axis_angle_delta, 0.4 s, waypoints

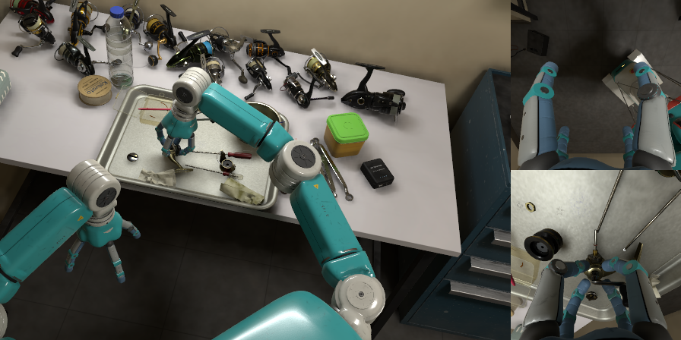R 690 -199 37, 12 14 -98, -49 87 7, 30, tips 0 -21 122, 21 0 122, 0 22 122, -21 0 122. L 472 90 99, 0 0 -100, 0 -100 0, 126, tips 0 73 123, 73 0 123, 0 -73 123, -73 0 123. Camera -105 295 1097, 45 -46 -77, -58 -80 13

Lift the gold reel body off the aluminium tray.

right position: 0.0 0.1 0.2; gripper: 1.9; thumb: 0.0 0.7 0.1; index: -0.6 0.0 0.1; middle: 0.0 -0.5 0.1; ring: 0.6 0.0 0.1
left position: 0.0 0.0 0.0
